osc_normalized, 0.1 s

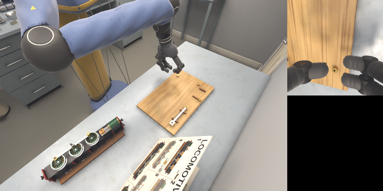R 710 -202 81, 30 1 -96, -89 36 -27, 20, tips 0 -22 159, 15 21 160, -15 21 160. Camera 819 -808 633, -27 55 -79, 92 39 -3

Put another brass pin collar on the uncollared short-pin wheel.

[0.029, 0.046, -0.018, -0.001, 0.088, -0.001, 0.75, 0.000, 0.000, 0.000, 0.000, 0.000, 0.000, 0.000, 0.000, 0.000]
